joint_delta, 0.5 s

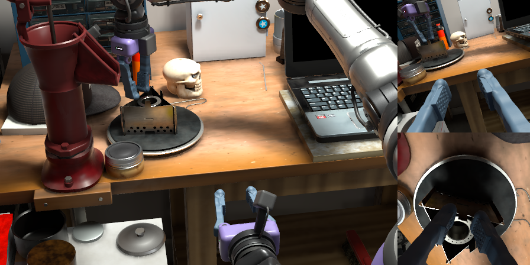R joints -28 113 18 72 -67 86 -152, 439 -639 105, 0 0 -100, -62 -78 0, 20. L joints 89 -8 -117 100 123 32 -34, 298 -290 63, 0 -100 0, -100 0 0, 35. Torso joints 147. Camera 450 561 701, -10 -86 -51, -99 13 -3

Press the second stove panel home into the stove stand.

R501499499502499499501481
